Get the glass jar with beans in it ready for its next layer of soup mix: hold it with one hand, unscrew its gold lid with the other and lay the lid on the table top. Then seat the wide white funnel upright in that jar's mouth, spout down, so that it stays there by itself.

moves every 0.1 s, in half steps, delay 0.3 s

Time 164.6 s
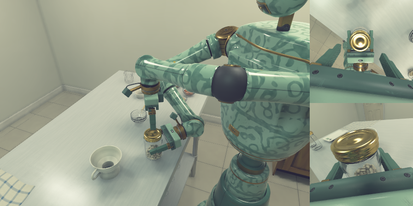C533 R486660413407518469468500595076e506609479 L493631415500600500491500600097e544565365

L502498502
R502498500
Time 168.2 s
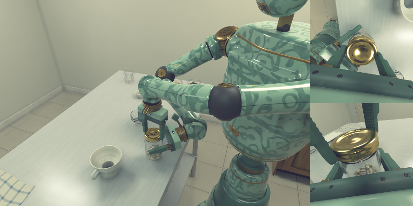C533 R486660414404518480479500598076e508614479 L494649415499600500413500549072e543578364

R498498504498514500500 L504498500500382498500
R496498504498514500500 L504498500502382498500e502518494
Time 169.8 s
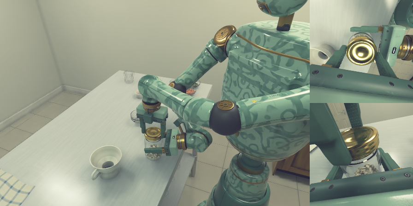C533 R486660417403518517517501598076e522631475 L494648414499600500596501473072e544589362

R500498502502510502500 L504498504500388496500
R500496500500508502500e517512491 L504494502500398496500
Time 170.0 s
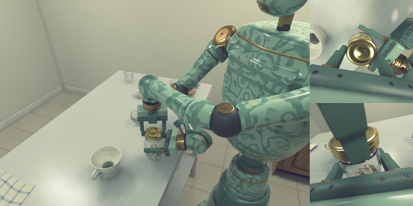C533 R486660417404518522522501597076e524633474 L494648414498600500599502514072e545591362

Re514512495 L504490502500426498500
L504486502500456498500
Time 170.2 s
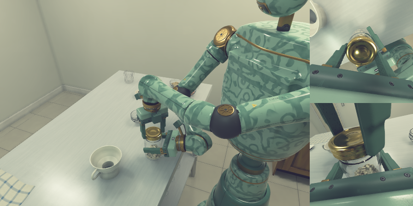C533 R486660418405518526527500596076e527636473 L494648414499600500585501553072e545592362

R500498500500500500500 L502488502500480500500
L502492502
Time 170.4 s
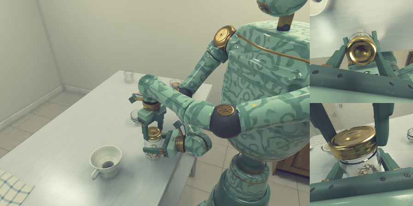C533 R486660418406517529529500596076e528637472 L494647414500600500562500579072e545592363

L502496500
hold
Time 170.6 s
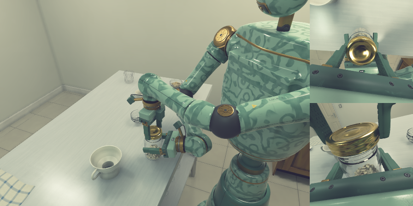C533 R486660418406517529529500596076e529638472 L494646415500600500551500586072e545593363

hold
hold
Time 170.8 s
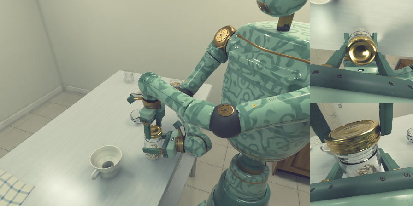C533 R485660418406517529529500596076e529638472 L494646415500600500551500586072e545592363

L500488500
L500476500
L502466500
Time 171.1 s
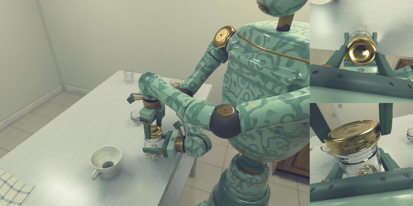C533 R485660418406517529529500596076e529638472 L494646415500600500551500586072e545592363

R496496506e505504508 L502466496
R482498529500502500500e500504528 L499476488
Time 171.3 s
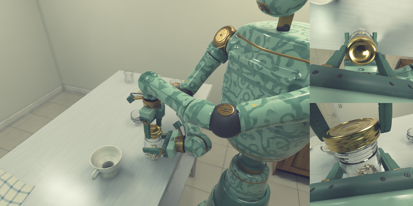C533 R485660418406517529529500596076e529638472 L494644415500600500551500586072e545592363

R464500556e491496553 L497490482
R443500586500504500500 L497502478
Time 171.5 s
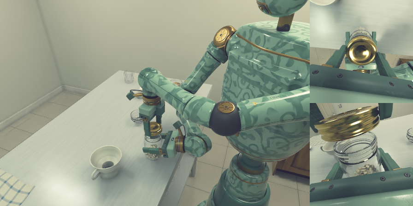C533 R485660418406517529529500596076e529638472 L494641415500600500551500586072e544590363

R429498605500506502500 L497514478
R423498613 L497544484
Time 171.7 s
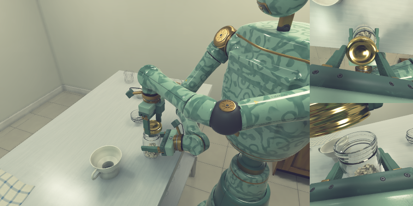C533 R483660421406518529530500595076e529638474 L494639413500600500551500586072e544588362

R421498613500506500500e459442587 L499574492
R423500613500506498500e465438578 L500594498
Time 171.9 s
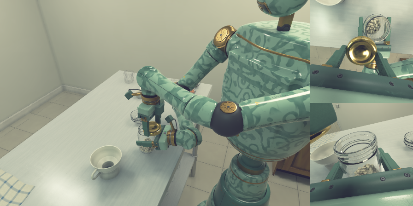C533 R476660431407518531531500595076e527636482 L493639411500600500551500586072e544588360

R427504609500506500500e474442568 L500602500
R440514592500504500500 L500606500
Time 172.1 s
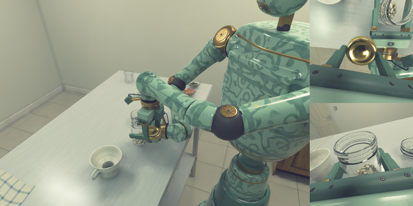C533 R468660443407517532532500595076e523632492 L493645409500600500551500586072e545590359

R456522567500504500500 L502606500
R476526538 L502600500
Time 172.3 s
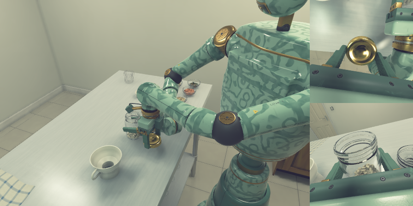C533 R462661451407517534534500594076e519625500 L493652409500600500551500586072e546596360

R493524512 L502586500
R502518500 L502560500
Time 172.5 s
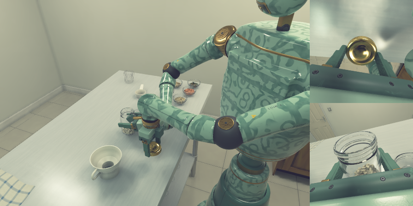C533 R455662462408517535536501593076e517620506 L493663409500600500551500586072e548602362

R504510498 L502536500
R502504498 L500518500
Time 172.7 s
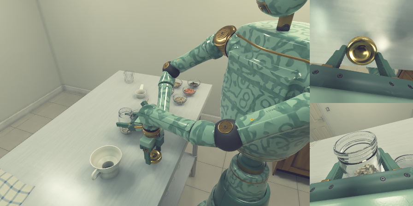C533 R451666467408517536537500593076e517619507 L493677409501600500551500586072e549607366

L500510500
L500504500
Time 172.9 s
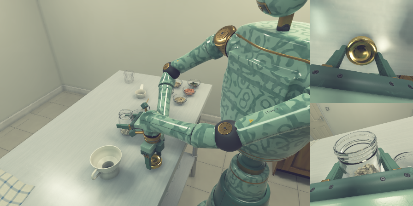C533 R451667467408517536537500593076e518620506 L493682409500600500551500586072e551610369

hold
L500500500
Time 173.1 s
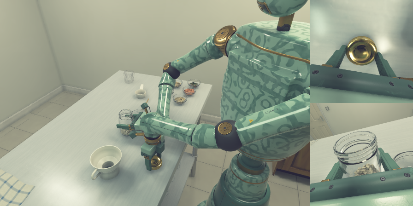C533 R451668466408517536537500593076e518620506 L493684409500600500551500586072e551611370

hold
hold
R500498500500500500500
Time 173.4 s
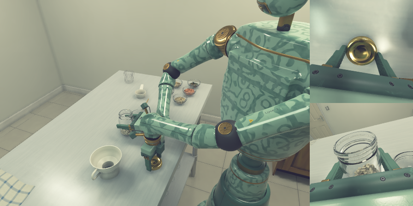C533 R451668466408517536537500593076e518620506 L493684409500600500551500586072e551611370

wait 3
R502498500500500500526 L500500500500500500530
hold
R500500500
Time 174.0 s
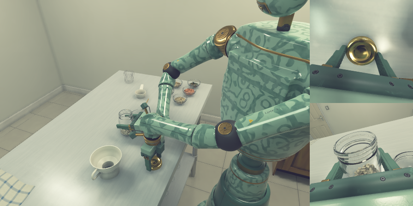C533 R451668466408518536537500593076e518620506 L493684409500600500551500586072e551611370

R500500500
R506496498 L502492500
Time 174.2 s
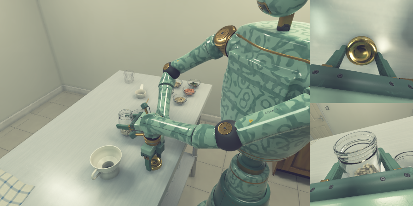C533 R451667466408518536537500593094e518620506 L493684409500600500551500586072e551611370

R522490493 L502476500
R537476488 L504454498
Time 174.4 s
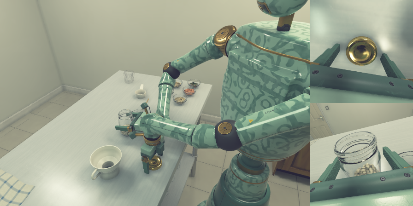C533 R451668466408518536537500593102e518620506 L493684409500600500551500586102e551611370

R553458481 L510432493
R557438476 L527416484
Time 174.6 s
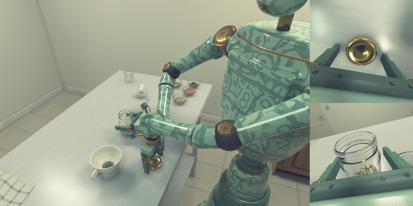C533 R452667466408518536537500593102e518620506 L493684409500600500551500586102e551611370

R547422475500498498500 L558408466
R524420464495496488460 L585408450
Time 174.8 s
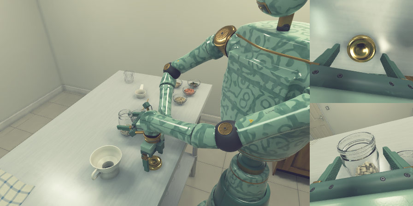C533 R455665465408518536536500593102e519621507 L493680409500600500551500586102e551610367

R493440428482488463460e467468484 L602410439
R469466388470480440460e445448461 L610414437e535484392
